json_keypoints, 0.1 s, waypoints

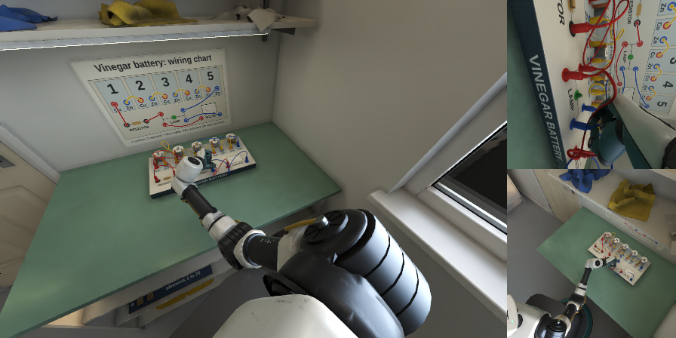R 596 -339 920, -6 -74 -67, 100 -9 2, 0, tips 13 42 103, 20 49 106, 6 44 66, -10 42 59, -21 41 53. Base. Head -45 45. Camera 56 -60 1484, 49 -50 -72, -71 -71 1
{"arm": {"points": [602.3, -249.9, 1000.2, 585.6, -338.1, 919.9, 605.6, -339.9, 920.3], "thumb": [12.6, 41.9, 103.3], "index": [19.7, 49.3, 105.7], "middle": [6.4, 44.2, 65.9], "ring": [-10.0, 41.9, 58.9], "little": [-21.3, 40.9, 53.5]}, "base": [0.0, 0.0, 0.000], "head": [-0.783, 0.785]}

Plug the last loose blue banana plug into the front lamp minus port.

{"arm": {"points": [599.1, -248.4, 981.1, 580.8, -336.3, 900.8, 601.2, -338.1, 900.8], "thumb": [19.5, 56.7, 94.9], "index": [22.7, 34.8, 96.2], "middle": [6.4, 44.2, 65.4], "ring": [-10.1, 42.3, 58.4], "little": [-20.8, 41.0, 53.4]}, "base": [-0.2, -0.2, 0.000], "head": [-0.792, 0.785]}
